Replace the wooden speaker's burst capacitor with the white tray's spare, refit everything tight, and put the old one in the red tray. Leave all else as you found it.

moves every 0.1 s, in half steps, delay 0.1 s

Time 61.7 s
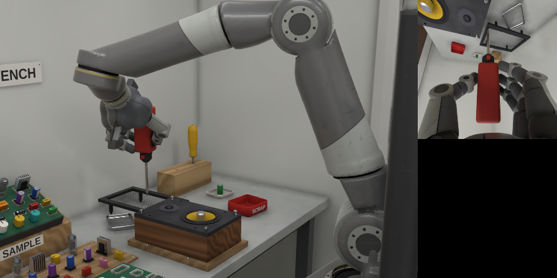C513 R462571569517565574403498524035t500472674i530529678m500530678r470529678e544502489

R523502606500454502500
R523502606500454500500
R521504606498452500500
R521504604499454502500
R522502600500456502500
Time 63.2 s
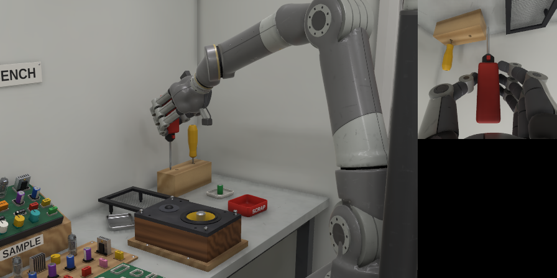C513 R473573631452565558421497438035t500472674i530529678m500530678r470529678e560503511

R513502573500468502500
R513504573500468502500
R513508571500470502500
R509512547500480502500
R505514519502492501500
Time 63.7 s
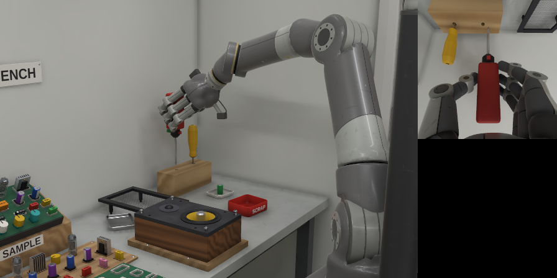C513 R476575651437565541443496418035t500472674i530529678m500530678r470529678e569517538

R500508500
hold
R502502500
R500500498
hold
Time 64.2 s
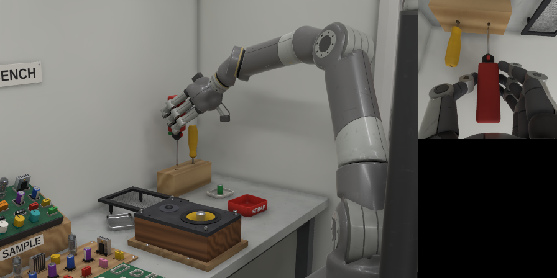C513 R477577652436565541444497417035t500472674i530529678m500530678r470529678e569518539

hold
hold
R500516500500500498500
R498538500498500499500e492508508
R496562501
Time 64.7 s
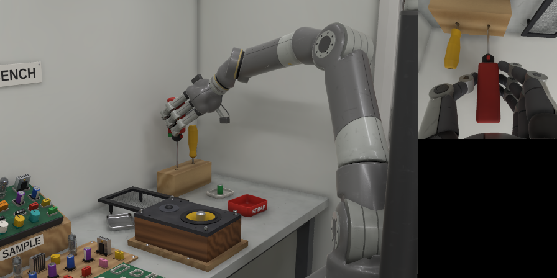C513 R476582652436566540444497417035t500472674i530529678m500530678r470529678e568519540

R500572498
R501562498
R501544498
R500520498
hold
